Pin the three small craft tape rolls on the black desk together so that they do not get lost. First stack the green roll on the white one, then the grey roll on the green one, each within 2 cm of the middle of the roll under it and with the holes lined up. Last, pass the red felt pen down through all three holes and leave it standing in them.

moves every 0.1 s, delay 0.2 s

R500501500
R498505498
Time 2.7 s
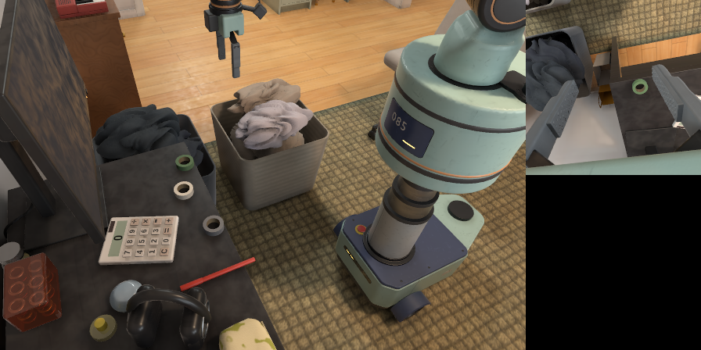C547 R484613444500600500543500410080e553490444

R493513493500500500482
R486524487
R479536480
R474545476
R472550472
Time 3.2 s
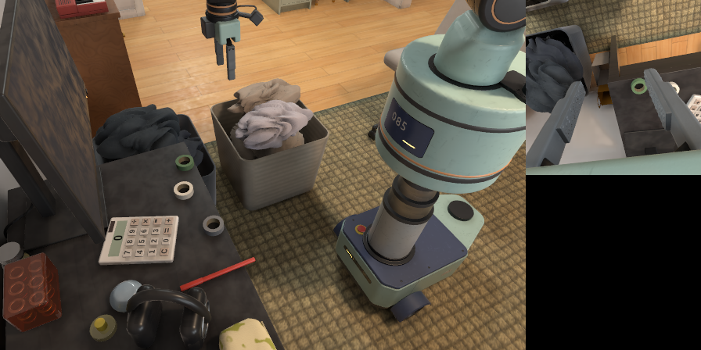C547 R481618442500600500543500410062e550493443

R470551471
R470551471
R470551471
R470551471
R470550470
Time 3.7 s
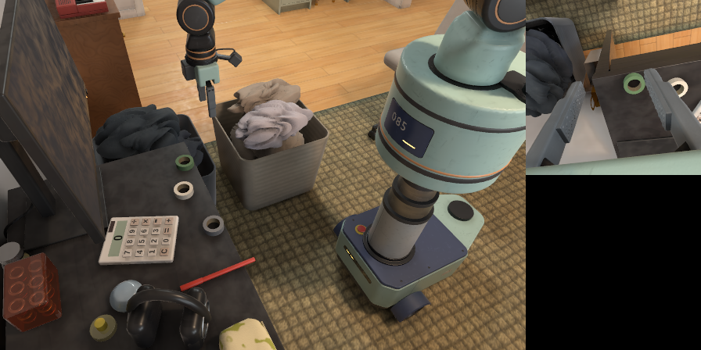C547 R469637431500600500543500409062e536509437

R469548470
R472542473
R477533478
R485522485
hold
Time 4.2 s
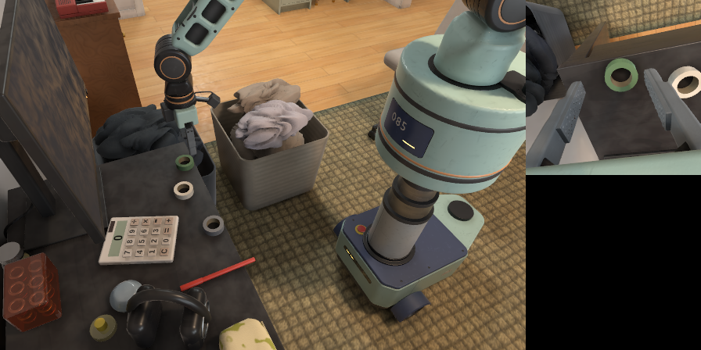C547 R457657419501600500542500409062e526531430

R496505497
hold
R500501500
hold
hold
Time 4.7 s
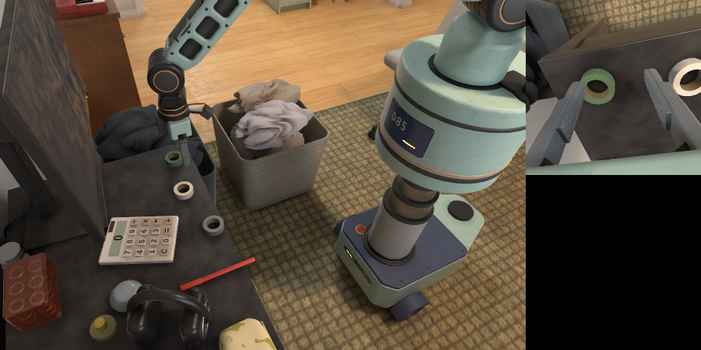C547 R454661416500600500542500409062e524539427

R493501504
R485504507
R479512511
R478520511
R484524509
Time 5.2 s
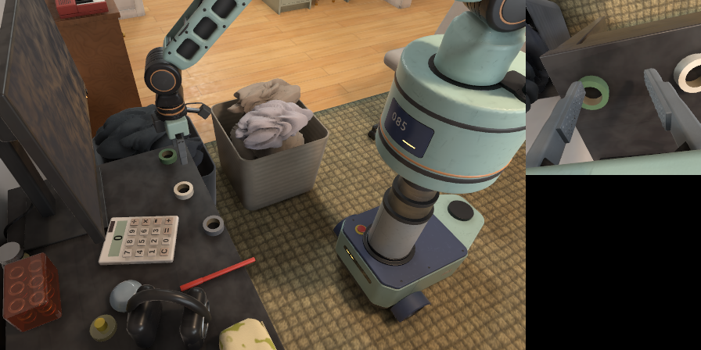C547 R451661417500600500542500409062e523540428

R491522505
R497515501
R499513500
hold
hold
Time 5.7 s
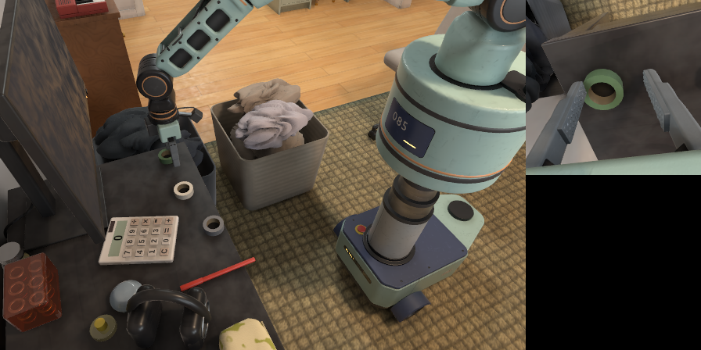C547 R446666420499600501542501409060e521551429

R500501500
R499492500
R495488502
R491487504
R489494505
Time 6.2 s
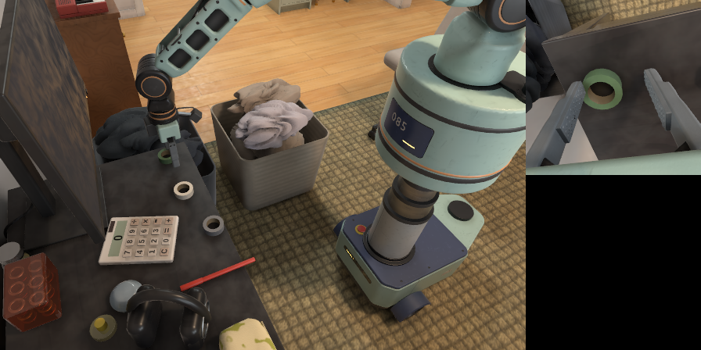C547 R446665420500600501542501409062e521550428

R489504505
R492514503
R496519502
R498519501
R500514500
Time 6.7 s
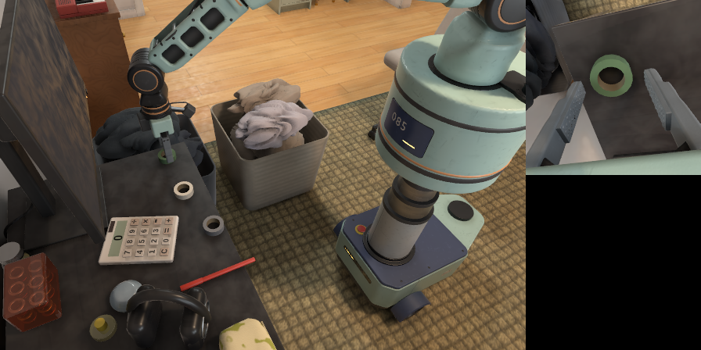C547 R442665422500600500542500409062e521553430

hold
hold
R500502500
hold
hold
hold
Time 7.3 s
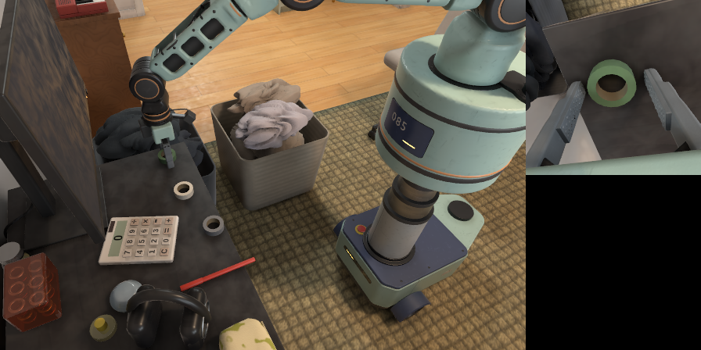C547 R442669422500600500543500409062e520558430

hold
R500500500500500500478
hold
hold
R500501500
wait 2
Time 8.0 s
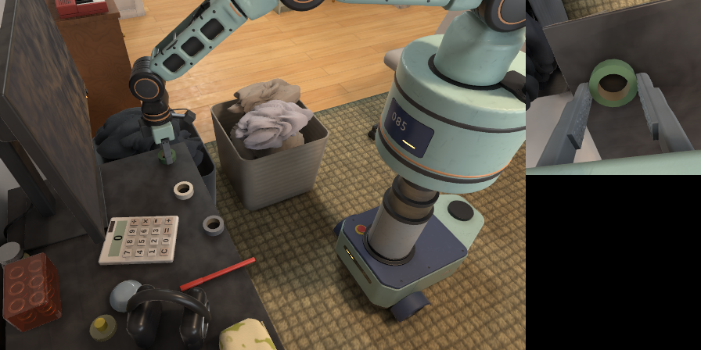C547 R442669422500600500543500409044e520558430

R500499500500500500495
R501491499
R503480496
R507468486
R513462475
R520469460
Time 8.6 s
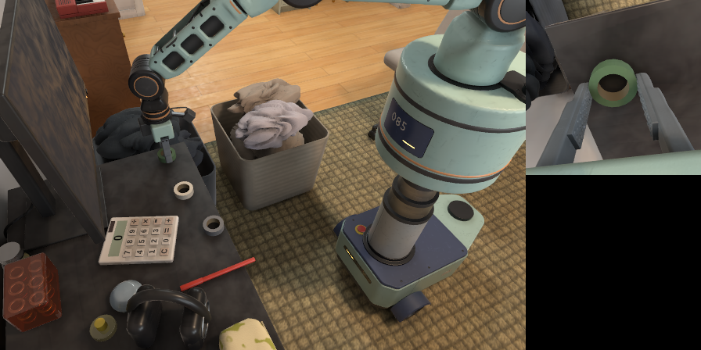C547 R442667421500600500542500409044e520556430

R527481450
R530494444
R530501444
R525505452
R519507464
